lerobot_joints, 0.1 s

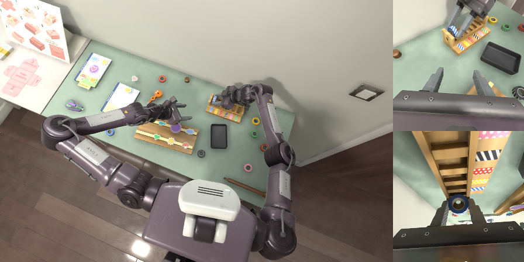R joints 70 1 -63 35 -67 5 25, 624 105 63, 2 67 -74, -100 3 0, 40. L joints -37 109 8 122 -8 4 -97, 489 220 108, 51 -54 -67, -73 -68 0, 60. Torso joints 693. Base. Camera 81 33 1151, 30 10 -95, 33 -94 1
{"right_j1.pos": 70.2, "right_j2.pos": 0.5, "right_j3.pos": -62.9, "right_j4.pos": 34.8, "right_j5.pos": -67.2, "right_j6.pos": 4.7, "right_j7.pos": 25.2, "right_grip.pos": 36, "left_j1.pos": -37.4, "left_j2.pos": 109.1, "left_j3.pos": 7.6, "left_j4.pos": 122.4, "left_j5.pos": -7.9, "left_j6.pos": 3.6, "left_j7.pos": -97.4, "left_grip.pos": 55, "t1.pos": 693.3, "forward.pos": 0.0, "left.pos": 0.0, "turn_left.pos": 0.0}

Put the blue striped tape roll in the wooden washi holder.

{"right_j1.pos": 70.1, "right_j2.pos": 0.1, "right_j3.pos": -63.2, "right_j4.pos": 33.9, "right_j5.pos": -66.9, "right_j6.pos": 5.0, "right_j7.pos": 24.7, "right_grip.pos": 33, "left_j1.pos": -37.4, "left_j2.pos": 109.1, "left_j3.pos": 7.7, "left_j4.pos": 122.4, "left_j5.pos": -7.9, "left_j6.pos": 3.6, "left_j7.pos": -97.4, "left_grip.pos": 55, "t1.pos": 693.3, "forward.pos": 0.0, "left.pos": 0.1, "turn_left.pos": 0.0}
